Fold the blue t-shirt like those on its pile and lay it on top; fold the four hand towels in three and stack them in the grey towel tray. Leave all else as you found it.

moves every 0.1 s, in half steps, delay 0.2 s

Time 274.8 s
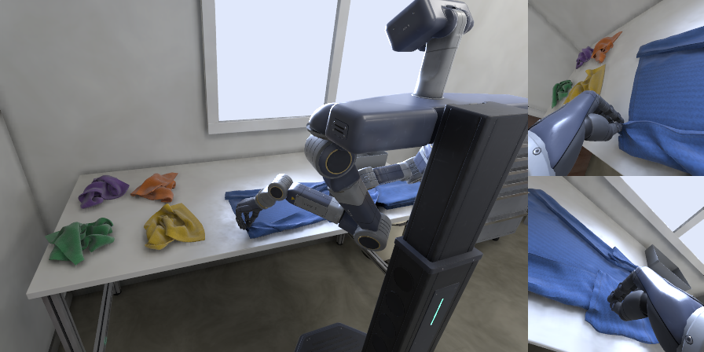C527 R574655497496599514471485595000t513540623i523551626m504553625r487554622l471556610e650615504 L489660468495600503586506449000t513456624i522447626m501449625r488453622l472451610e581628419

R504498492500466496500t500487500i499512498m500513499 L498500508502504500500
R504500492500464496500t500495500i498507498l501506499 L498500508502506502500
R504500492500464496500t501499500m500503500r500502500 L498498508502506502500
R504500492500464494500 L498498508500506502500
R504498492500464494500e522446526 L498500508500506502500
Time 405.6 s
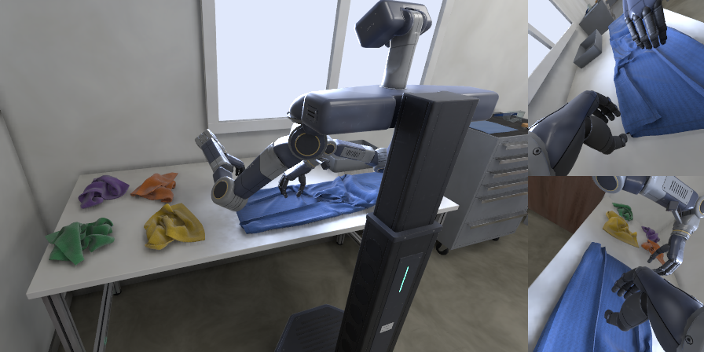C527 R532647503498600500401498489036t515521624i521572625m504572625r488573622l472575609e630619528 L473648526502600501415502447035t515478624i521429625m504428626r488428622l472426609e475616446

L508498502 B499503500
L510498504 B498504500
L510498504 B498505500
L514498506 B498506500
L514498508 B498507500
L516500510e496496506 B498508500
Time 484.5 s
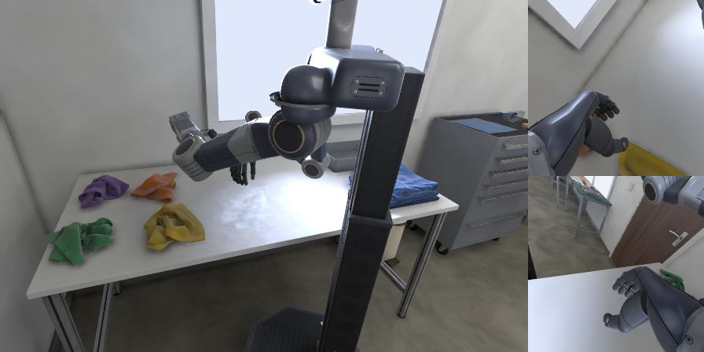C527 R485629495513598483456490411048t515515624i521578625m504578626r487579621l473581609e551615506 L432629510500599487496487401048t515485624i521421625m504422625r488421621l473419609e456574419

hold
hold
hold
hold
hold
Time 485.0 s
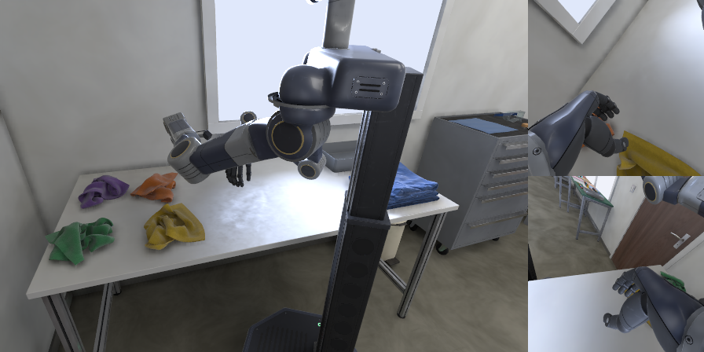C527 R484629494513598483457490410048t515515624i521578625m504578626r487579621l473581609e549615506 L431629509500599487497487401048t515485624i521421625m504422625r488421621l473419609e455574417

hold
hold
hold
R500500506t500503500i500498500m500497500r500498500l500498500 L504498490500494500500t500497500i500503500m500503500r500502500l500502500
R496500512502500502500t500505500i500495500m500494500r500495500l500496500 L504500480502488500500t500495500i500505500m500505500r500505500l500505500
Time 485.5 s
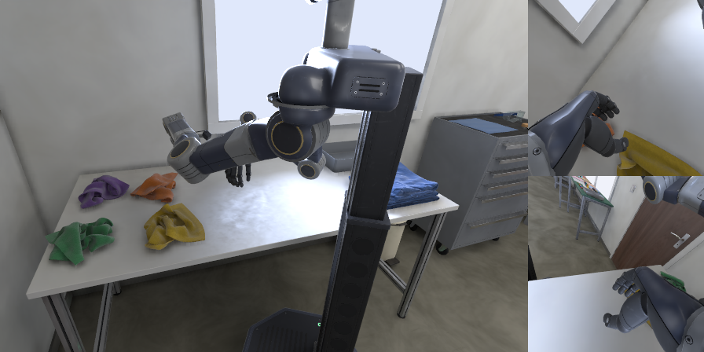C527 R484629494513598483457490410048t515515624i521578625m504578626r487579621l473581609e549615506 L430629508500599487497487401048t515485624i521421625m504422625r488421621l473419609e455574417

R492498518502502502500t500505500i500495500r500495500l500496500 L504500472502482502500t500495500i500505500m500505500
R488498524502502502500t500504500i500498500m500498500r500496500l500496500 L505500466504478502500t500496500m500501500r500504500l500504500
R486502528504502502500t501517497i500492499m500495499e503484548 L509502462504476502500t501483496i500509498m500505498
R484502528t500505499i500497499m500498499e505480554 L509502462504474502500t501495499i500504499m500502499l500501500
R482502528502502502500t500496500i500501500m500500499e501482544 L511502462502472502500t500504500i500499500m500500501
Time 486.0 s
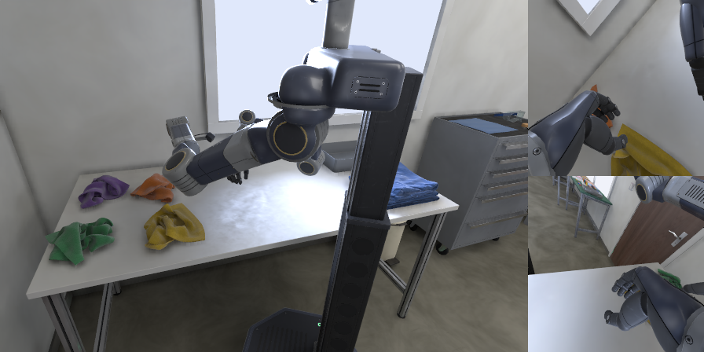C527 R481629500512598485456491411032t515525624i521572625m504572625r487573621l473575609e549613514 L431629501500599490514490402032t515475624i521429625m504427625r488427621l473425609e453580406

R480502526502502504500i500503501m500502501e495488532 L511504462502472502500t499509502i500496501
R480504524504502504500m500502501e492490526 L511506462504472502500
R480504522504502504500 L509506460504472500500
R478504520504502504500 L511506462504472500500
R478506518504502502500 L511506464504472502500m500500499
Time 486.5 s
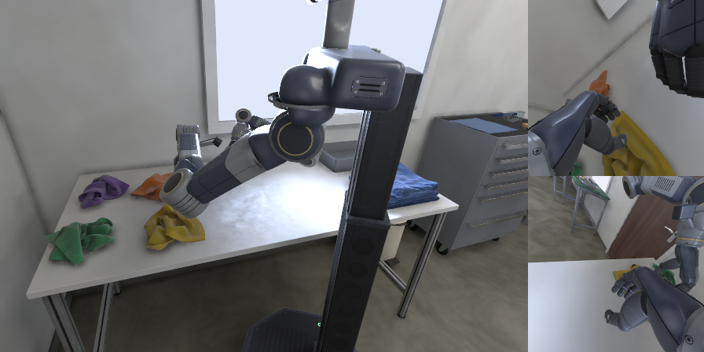C527 R475630508509599487455492411036t515521624i521572626m504572626r487573621l473575609e548609523 L434631491501600493540493409037t515479624i521428625m504427626r488427621l473425609e456588394

R478506518504502502500 L511508464502472502500
R476506516502504504500 L511508466502472502500e518522476
R476506514502502504500 L511508466502472502500e520522476
R476506512504502502500 L513510466504474502500e524524478
R476506508504502502500 L513510466504474502500
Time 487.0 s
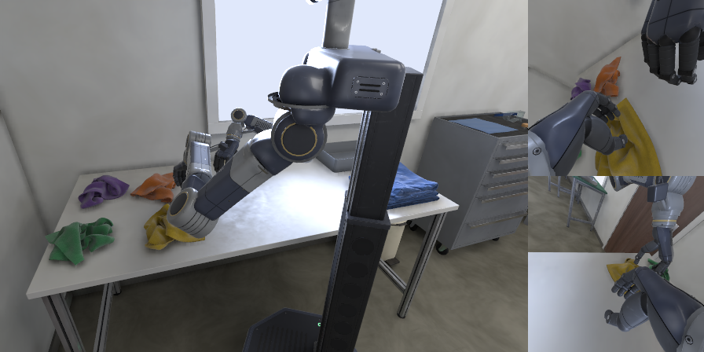C527 R468632514506599489453493412036t515521624i521572626m504573626r487573621l473575609e544607528 L437633482501600497563497423037t515479624i521428625m504427625r488427621l473425609e462595386

R476506506504502504500 L513508466502472502500
R476508504504502504500 L511508468502472502500
R474508504 L514510470502472502500
R470510500502502502500 L514510470500472500500
R464510499502502504500 L514512470500472500500
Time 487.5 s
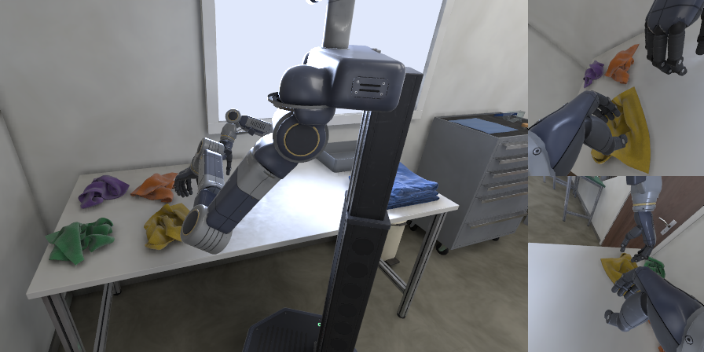C527 R460635516504600492452495413036t515521624i521572626m504573626r487573621l473575609e540605531 L440636474499600500582501442037t515479624i521428625m504427625r488427621l473425609e470602382

R458512497502502504500 L514514470500472502500
R454514493 L516516470500472502500
R450518491504502502500 L518516472500472500500e524514498
R444518489504502504500 L518516474500472500500e522512500
R440518487 L518518474500472502500e524514502
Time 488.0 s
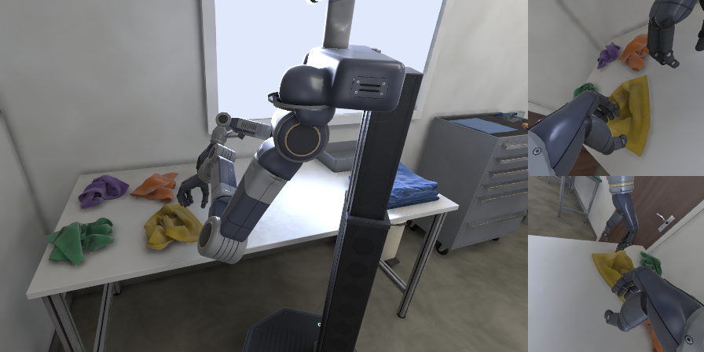C527 R448639515503600494450496413036t515521624i521572626m504573626r487573621l473575609e531603533 L444640466499600500594501466037t515479624i521428625m504427625r488427621l473425609e478608380

R440520485502502504500 L518520474500472502500
R438522483504502504500 L518520474500472500500
R436522481 L520520476500472500500
R438520479502500502500 L520520478500474502500
R442520479502502504500 L516518480500478502500
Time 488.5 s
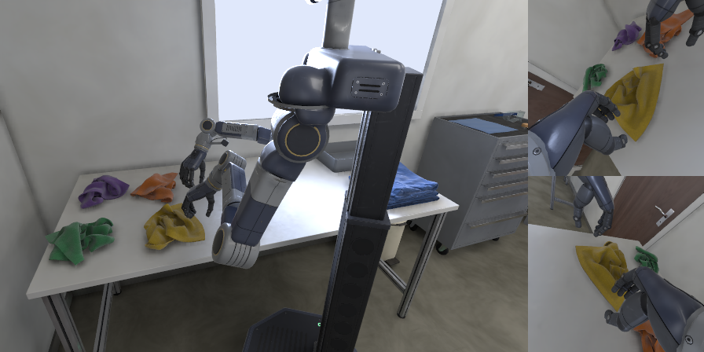C527 R430645511500600496449497414036t515521624i521572626m504573626r487573621l473575609e517599534 L448645460498600500600502493037t515479624i521428625m504427625r488427621l473425609e486612381

R454516483 L514514482498482500500
R468510489 L512510486498486500500
R484504492502500502500 L506504494500492500500
hold
L502500498
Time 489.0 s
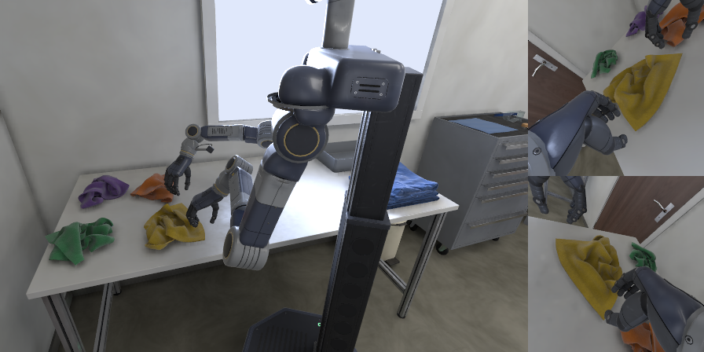C527 R418649508499600497449497414036t515521624i521572626m504573626r487573621l473575609e506595531 L451649456497600499600503508037t515479624i521428625m504427625r488427621l473425609e491613382

hold
R502500500
R500504504 L498506504
R498512506 L492514510
R494522510 L488522514
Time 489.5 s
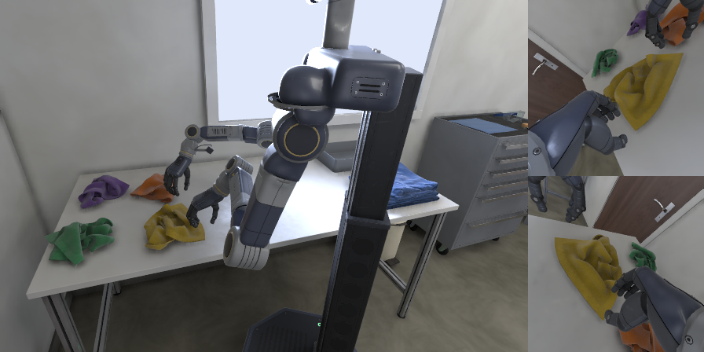C527 R418650508498600498449497414036t515521624i521572626m504573626r487573621l473575609e506595531 L451649457497600499600503508037t515479624i521428625m504427625r488427621l473425609e490613382

R494528512 L488530516
R496532510 L490536512
R498536508 L494538508502500502500e492496502
R500536502 L498536504
R500534498 L500534498
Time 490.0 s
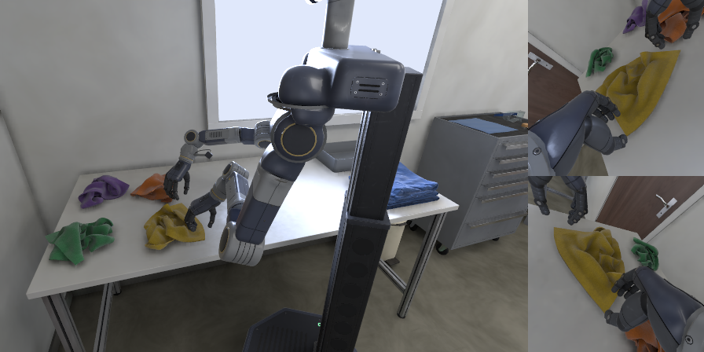C527 R417658511499600497449497414036t515521624i521572626m504573626r487573621l473575609e503595529 L448658460497600500600503508037t515479624i521428625m504427625r488427621l473425609e487612384

R502530498 L502530498
R502522498 L502522498
R502510498 L502510498
L502502498
hold
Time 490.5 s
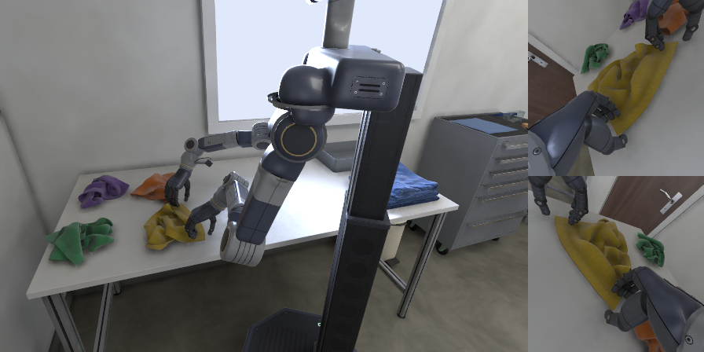C527 R416665511498600497449497414036t515521624i521572626m504573626r487573621l473575609e501596527 L448665461497600500600503508037t515479624i521428625m504427625r488427621l473425609e489613384

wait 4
R500496498
hold
hold
hold
L502502498
R502502498
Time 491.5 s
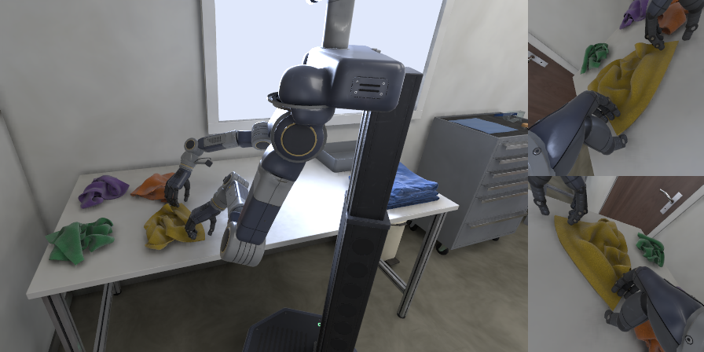C527 R416665511498600497449497414036t515521624i521572626m504573626r487573621l473575609e501595527 L448665461497600500600503508037t515479624i521428625m504427625r488427621l473425609e489613384

L502502498
R502502498 L500502498
L500502498
R502500498
R502502498 L502502500
